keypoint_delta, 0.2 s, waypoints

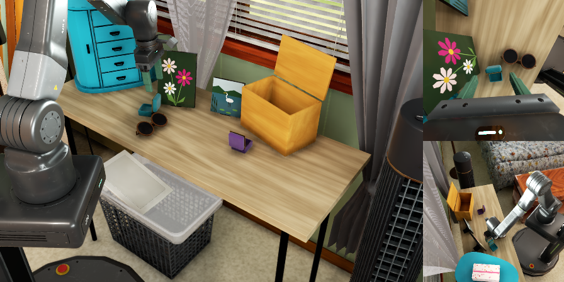R -185 688 1254, 7 100 2, -31 4 -95, 72. Camera 813, 0 59 81, 100 0 0

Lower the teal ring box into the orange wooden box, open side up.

R486521511514501488524494485
